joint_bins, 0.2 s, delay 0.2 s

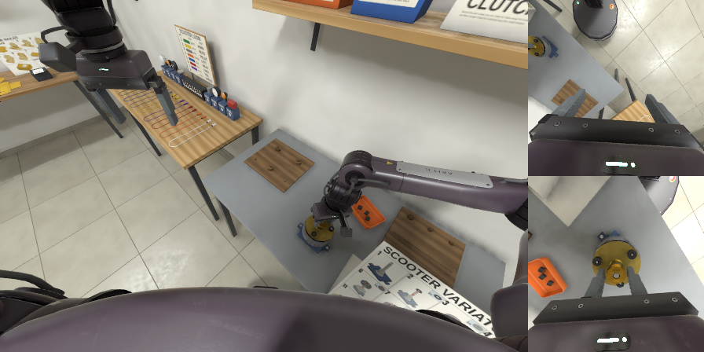R joints 81 50 -103 114 -74 -13 141, 391 -192 157, 0 0 -100, -20 98 0, 40. L joints -18 146 34 100 -82 52 130, 450 280 530, 0 0 -100, 0 100 0, 110. Torso joints 905. Base. Camera 131 4 758, 61 3 -80, 6 -100 0

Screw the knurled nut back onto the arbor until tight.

136 126 119 128 133 131 45 92 128 128 128 128 128 128 128 255 128 128 128 128
